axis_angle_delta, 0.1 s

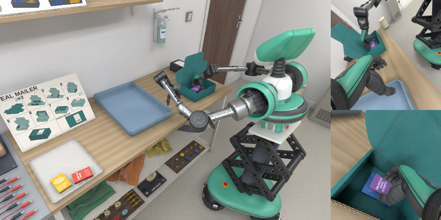R 588 15 830, 0 -1 -100, 100 0 0, 45, tips 14 13 124, 21 73 125, 4 74 124, -13 74 122, -27 70 109. L 506 350 898, -1 0 -100, -4 100 0, 74, tips 15 -2 125, 21 -91 125, 4 -91 125, -12 -92 122, -26 -90 109. Base. Camera -235 1134 1643, 57 -55 -61, -67 -74 5

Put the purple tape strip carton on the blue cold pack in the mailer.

right position: 0.0 0.0 -1.4; rotation: 0.26 -0.92 -0.31 0.1; gripper: 3.0; thumb: 0.0 1.1 -0.1; index: 0.0 -0.5 -0.1; middle: 0.0 -0.4 -0.1; ring: 0.0 -0.1 0.0; little: 0.0 0.0 0.0
left position: 0.0 0.0 0.0; rotation: 0.36 -0.23 0.90 0.1; gripper: 7.4; thumb: 0.0 0.0 0.0; index: 0.0 0.0 0.0; middle: 0.0 0.0 0.0; ring: 0.0 0.0 0.0; little: -0.1 -0.4 -0.1
base: 0.0 0.0 0.0
